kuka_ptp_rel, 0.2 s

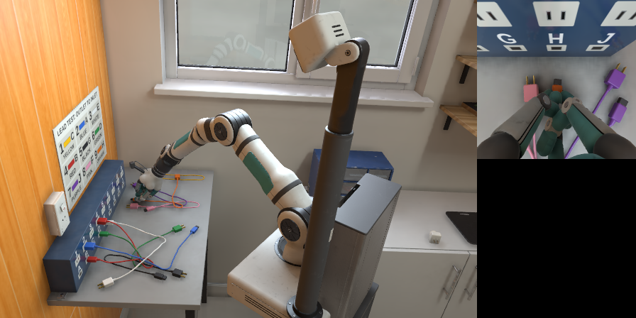R joints 8 52 78 51 33 59, 806 -2 23, 46 36 -81, -17 -86 -48, 14, tips 0 24 109, -23 9 81, 9 9 145, 4 -8 129, -8 -7 144. Torso joints 672. Base. Camera -285 824 944, 51 -71 -48, -80 -60 5

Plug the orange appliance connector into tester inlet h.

GRIP(21.8)
SET_middle({middle_x 18.3, middle_y 23.3, middle_z 13.1})
SET_little({little_x -21.3, little_y -14.5, little_z 9.0})
